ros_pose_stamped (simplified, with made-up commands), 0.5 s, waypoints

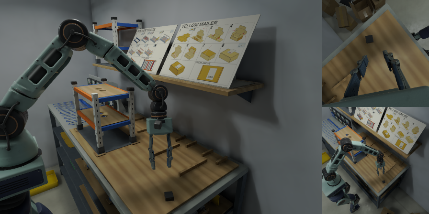R 478 -262 122, -11 -23 -97, -91 42 1, 52. Base. Camera 70 -777 568, 59 75 -30, 79 -62 1
pose: {position: {x: 0.4784, y: -0.2618, z: 0.1218}, orientation: {x: 0.534, y: -0.836, z: 0.068, w: 0.112}}
gripper: {position: 0.0520}
base: {forward: 0.0000, left: 0.0000, turn_left: 0.000}

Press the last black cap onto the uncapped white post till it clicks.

pose: {position: {x: 0.4606, y: -0.3329, z: 0.0771}, orientation: {x: 0.498, y: -0.853, z: 0.080, w: 0.136}}
